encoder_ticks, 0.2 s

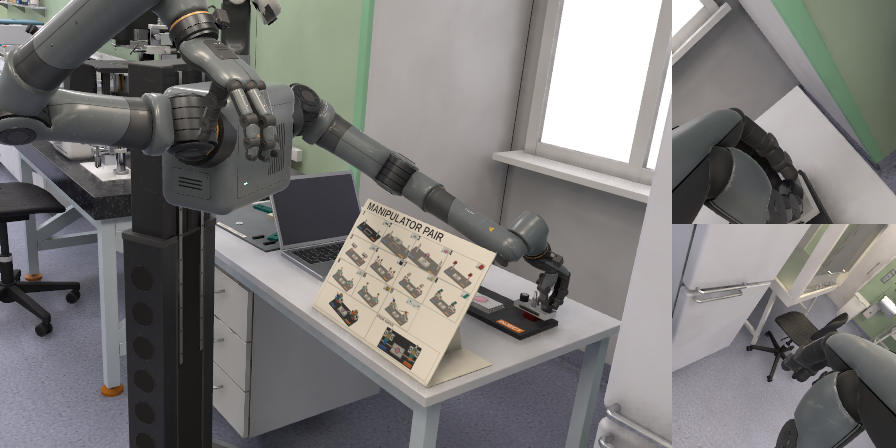R joints 109 142 -75 113 -73 88 -172, 337 -447 531, 0 1 -100, 98 -19 0, 96, tips 17 -13 122, 29 106 123, 6 107 125, -18 107 121. L joints 50 35 -53 53 25 -73 92, 719 360 69, 0 0 -100, -51 -86 0, 13, tips 17 -31 123, 25 -60 125, 6 -61 124, -14 -42 56. Torso joints 681. Base. Camera 823 -1218 715, -37 87 -31, 91 41 7
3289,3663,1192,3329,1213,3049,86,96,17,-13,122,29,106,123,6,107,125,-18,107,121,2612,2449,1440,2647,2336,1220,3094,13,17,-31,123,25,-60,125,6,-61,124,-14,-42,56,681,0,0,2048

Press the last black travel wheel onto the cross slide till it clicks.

3289,3662,1192,3329,1213,3049,87,96,17,-13,122,29,106,124,6,107,125,-18,107,121,2612,2445,1438,2640,2336,1225,3094,0,20,-53,115,24,-48,120,6,-52,120,-13,-42,57,680,0,0,2048
